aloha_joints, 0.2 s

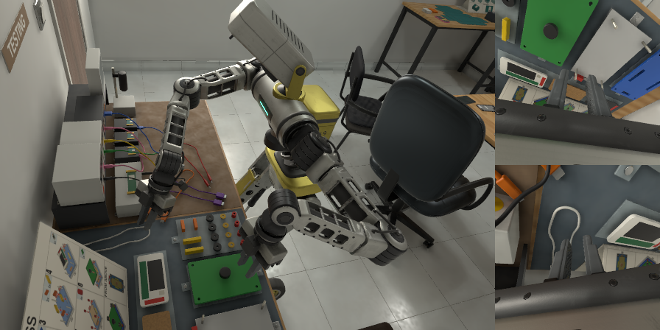R joints 86 -13 -99 61 -110 60 -132, 513 187 63, 39 27 -88, -55 83 1, 18. L joints 119 109 -98 128 -94 98 -147, 294 448 182, 25 7 -97, -26 97 0, 26. Torso joints 366. Base. Camera 523 797 902, -32 -65 -69, -94 30 15
[2.074, 1.899, -1.706, 2.231, -1.635, 1.719, -2.557, 0.24, 1.499, -0.226, -1.736, 1.061, -1.913, 1.044, -2.312, 0.17, 0.366, 0.000, 0.000, 0.000]

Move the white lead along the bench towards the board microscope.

[2.074, 1.899, -1.706, 2.231, -1.635, 1.719, -2.557, 0.24, 1.463, -0.263, -1.754, 0.996, -1.909, 1.031, -2.338, 0.17, 0.366, 0.000, 0.000, 0.000]
